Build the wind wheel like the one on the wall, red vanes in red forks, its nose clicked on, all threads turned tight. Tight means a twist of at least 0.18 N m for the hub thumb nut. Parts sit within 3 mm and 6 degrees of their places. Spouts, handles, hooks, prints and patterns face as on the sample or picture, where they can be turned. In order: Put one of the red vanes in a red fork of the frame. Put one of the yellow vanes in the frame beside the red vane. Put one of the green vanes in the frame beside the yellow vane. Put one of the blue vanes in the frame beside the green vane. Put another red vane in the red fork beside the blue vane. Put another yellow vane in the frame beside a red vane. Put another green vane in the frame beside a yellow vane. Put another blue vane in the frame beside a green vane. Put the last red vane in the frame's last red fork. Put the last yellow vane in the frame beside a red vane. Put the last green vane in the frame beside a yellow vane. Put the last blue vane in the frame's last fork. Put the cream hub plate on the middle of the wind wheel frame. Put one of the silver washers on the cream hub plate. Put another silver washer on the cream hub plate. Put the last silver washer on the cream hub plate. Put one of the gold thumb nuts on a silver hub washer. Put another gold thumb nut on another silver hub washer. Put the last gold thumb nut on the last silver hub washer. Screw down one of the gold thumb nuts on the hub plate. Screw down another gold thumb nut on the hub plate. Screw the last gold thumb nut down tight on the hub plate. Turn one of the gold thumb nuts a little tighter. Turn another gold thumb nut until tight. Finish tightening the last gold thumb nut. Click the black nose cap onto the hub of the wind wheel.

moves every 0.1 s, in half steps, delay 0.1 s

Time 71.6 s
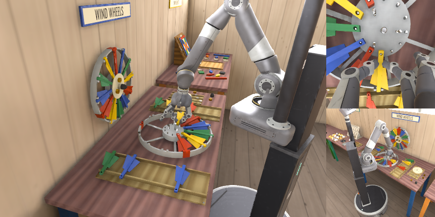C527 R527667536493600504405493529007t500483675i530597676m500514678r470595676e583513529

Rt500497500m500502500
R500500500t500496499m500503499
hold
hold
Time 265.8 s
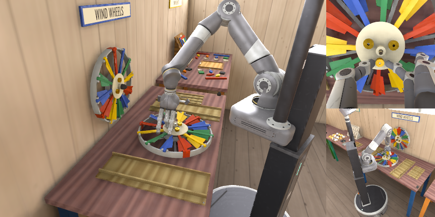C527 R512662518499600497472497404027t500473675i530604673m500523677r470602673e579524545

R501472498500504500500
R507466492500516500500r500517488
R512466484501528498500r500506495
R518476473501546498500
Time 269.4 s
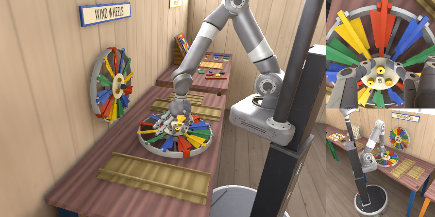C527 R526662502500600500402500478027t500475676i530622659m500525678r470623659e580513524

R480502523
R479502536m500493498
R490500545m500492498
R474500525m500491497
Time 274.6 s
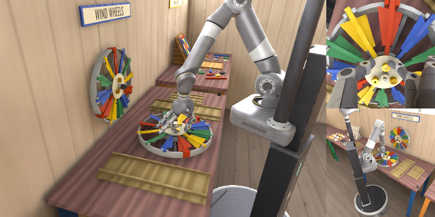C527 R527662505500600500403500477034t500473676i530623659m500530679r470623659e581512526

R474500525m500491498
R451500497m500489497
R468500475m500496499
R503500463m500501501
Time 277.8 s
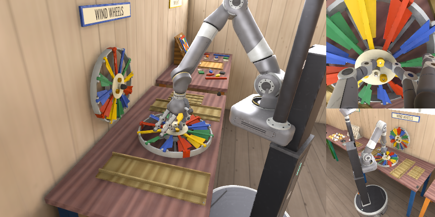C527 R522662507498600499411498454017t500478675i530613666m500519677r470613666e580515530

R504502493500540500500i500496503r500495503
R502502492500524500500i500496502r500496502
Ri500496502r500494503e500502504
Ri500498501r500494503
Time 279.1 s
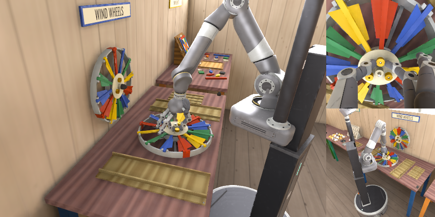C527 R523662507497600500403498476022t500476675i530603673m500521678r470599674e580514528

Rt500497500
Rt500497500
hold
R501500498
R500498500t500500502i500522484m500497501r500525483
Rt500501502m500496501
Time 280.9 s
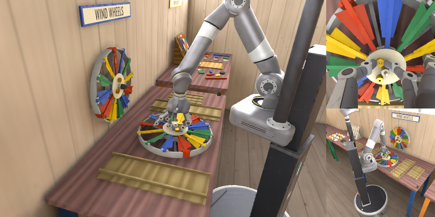C527 R523662507498600501406498535018t500478675i530613666m500519678r470613666e579512521

Ri500492505r500492505
Ri500492505r500492505
Ri500492504r500492505
Ri500493504r500493503
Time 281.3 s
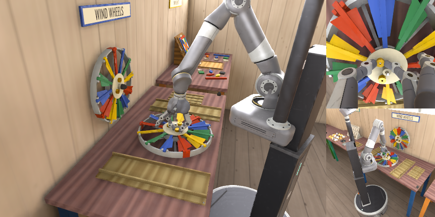C527 R523662507498600501410498543018t500478675i530604672m500519678r470603672e579512520

Ri500494503
Rt500521491i500497501m500466483r500499500
R500502500t500507498i500501499m500488496r500502499
Rt500499500i500504498m500501500r500503499
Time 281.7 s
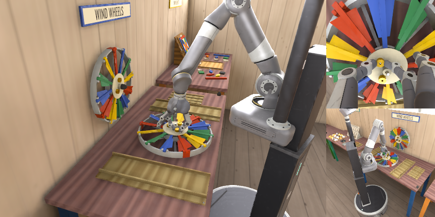C527 R523662507498600501410498544018t500478675i530595676m500519678r470597675e579512520

Rt500498500m500502500
Rt500497500m500503500
Rt500496500m500503500
Rt500494501i500512493m500506500r500512493
Rt500493501i500516490m500504500r500516490
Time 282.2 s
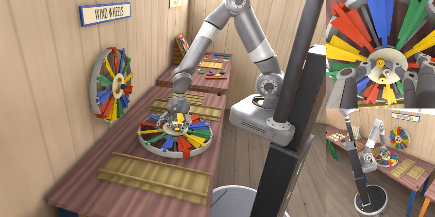C527 R523662507498600501410498544024t500475675i530599674m500523678r470600674e579512520

Rt500492501i500516490m500503500r500516489
Rt500492501i500513490r500514490
Ri500510492r500510492
Rt500495502i500507494r500506495
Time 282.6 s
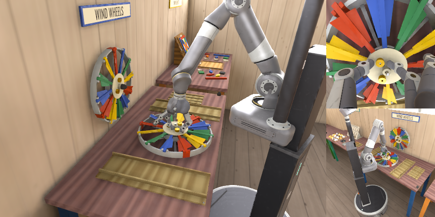C527 R523662507498600501410498544034t500470675i530617663m500527678r470618663e579512520

R503500499500496500500r500502498
R503500499500476500500r500505496
R500500500500452500500i500501499
R500502500500432500500r500503497
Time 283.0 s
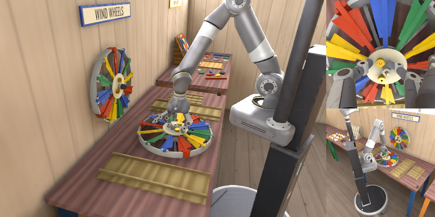C527 R523662507498600501407498537038t500466676i530624658m500527678r470622659e580512521

R500502500500422500500t500501500
R502502501500420500500
R499502502500418500500t500502500
R500502500499418502500
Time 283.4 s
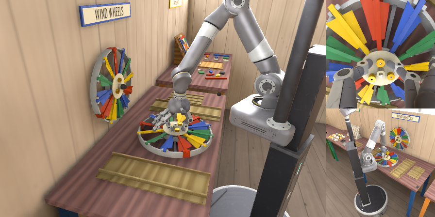C527 R523662507498600500402498481038t500466677i530624657m500527678r470625657e580514527

R500502500499420502500t500505500m500496500
R500502500499428502500t500506500m500495500e501514535
R499504502499442502500t500506500m500495500
R499504502500468500500t500506500m500495500
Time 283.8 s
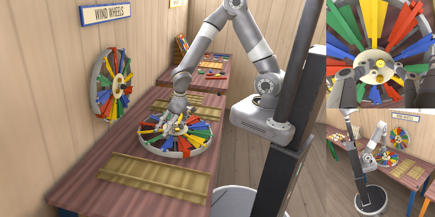C527 R523662506498600498434498425029t500471676i530624657m500523678r470625657e581516535

R498504499500492500500t500506500m500495500
R498504499499514502500t500506500m500499500
R500504500499532502500t500506499
R501504498498544499500t500511496i500497503m500482493r500497503
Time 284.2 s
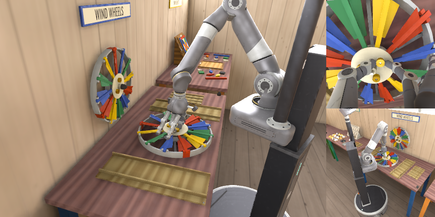C527 R523662507498600499437498422023t500476676i530624657m500522679r470625657e581516535

R499504497498552499500t500520491i500495505m500465483r500493506
R499504497499554502500t500528486i500493506m500454473r500493506
R501502498499552502500i500492506m500456475r500492506
R501502498500548500500i500492506r500492506
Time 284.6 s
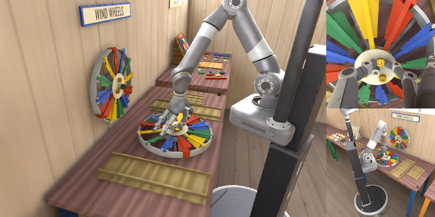C527 R523662507498600499414498450018t500478675i530620661m500519678r470620661e580515531

R499502497500542500500i500492506r500492506
R499502497499526502500i500492505r500492505
R501502494i500492505r500492505
Ri500492505r500492505
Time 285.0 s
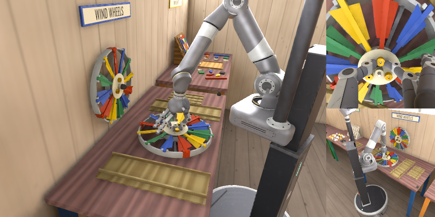C527 R523662508498600500403498475017t500479675i530608669m500519677r470609669e580514528

Ri500492505r500492505
Ri500493504r500493504
hold
R501502491500506500500
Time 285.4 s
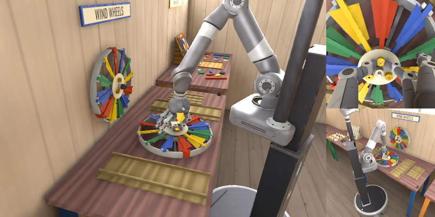C527 R523662508497600500403497475017t500479675i530601674m500519677r470601674e580514528

R501502491500522500500
R501502494500540500500i500498501r500498501
R501502491497548501500
R501502491497548501500
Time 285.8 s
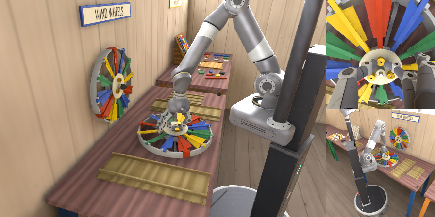C527 R523662508498600501401498490017t500479675i530599675m500519677r470599675e580513526

R499502490500530500500
hold
R497500485499504502500
hold
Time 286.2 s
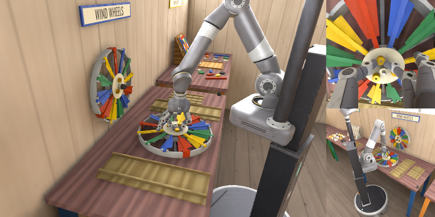C527 R523662509498600501401498512015t500479674i530597676m500517677r470597676e580512523

hold
Rt500514494m500477490
Rt500500501m500499500
R497498485t500499500m500501500
R498498487t500498500m500502500
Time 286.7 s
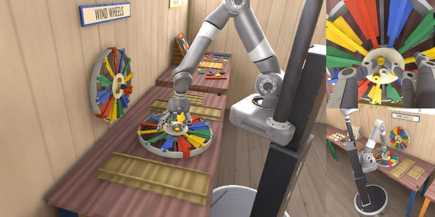C527 R523662508498600501401497513017t500478675i530597676m500518678r470597676e580512523

Rt500498499m500502499
Rt500495499i500508496m500505499r500508496
R500500500500500500500t500494500i500516491m500506500r500516491
Ri500520487r500520487
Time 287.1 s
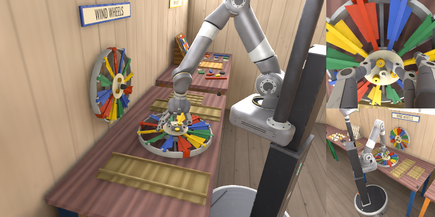C527 R523662507497600500401497513025t500474675i530599675m500523677r470599675e580512523

R500498500i500520485m500501500r500520485
R501486503t500505500i500511491m500491498r500511491
R502474504500502500500t500502501i500508493m500498500r500508493
R506468510500512500500t500507499i500503498m500489497r500503498
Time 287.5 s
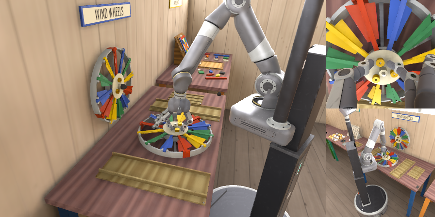C527 R523660507497600501401497513031t500471675i530621661m500525677r470621661e581512523

R510468522498526499500t500516495i500498501m500476491r500498501e533484503
R518476540498544499500t500499500i500502498m500504501r500502498e534486505
R525488556499556497500t500495502
R528502560498562496500
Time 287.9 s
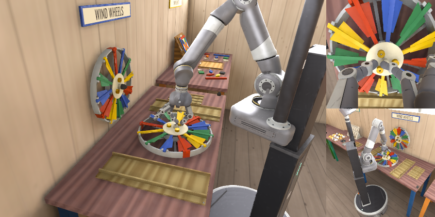C527 R525654512498600500405498532005t500481673i530621660m500509673r470621660e588508523

R527514557499560497500
R521524544501546498500
R514532529501530498500
R506530513501514498500
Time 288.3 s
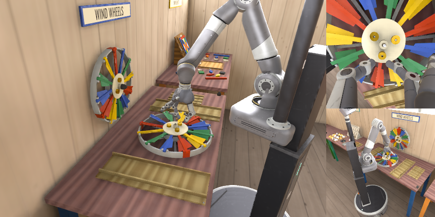C527 R531657525500600500429500571029t500473676i530624657m500525678r470624657e588508525

R501522503
R500510500500500500500
hold
hold
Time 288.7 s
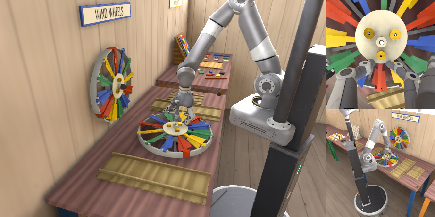C527 R532662526501600500432500574029t500473676i530624657m500525678r470624657e586510526

hold
hold
R478500515
R458500525
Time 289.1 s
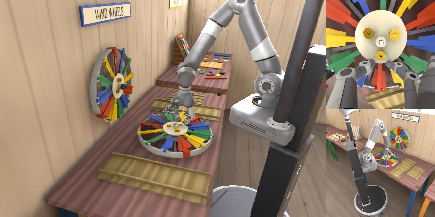C527 R530661527500600500432500574029t500473676i530624657m500525678r470624657e585511527

R474502501500500500500
R489500471
R476500461t500505499
R462500466t500506498
